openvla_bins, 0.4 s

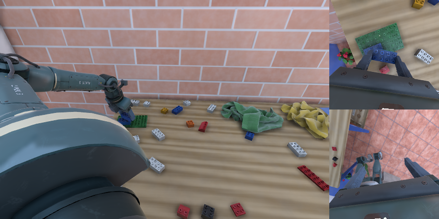R 420 226 -32, 0 82 57, 59 46 -67, 110. L -180 27 771, 18 61 77, 84 31 -44, 62. Base. Head 54 34. Camera 534, 0 -82 -57

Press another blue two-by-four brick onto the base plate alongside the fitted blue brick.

128 128 128 128 128 128 255 116 114 148 129 80 94 121 128 128 128 128 128
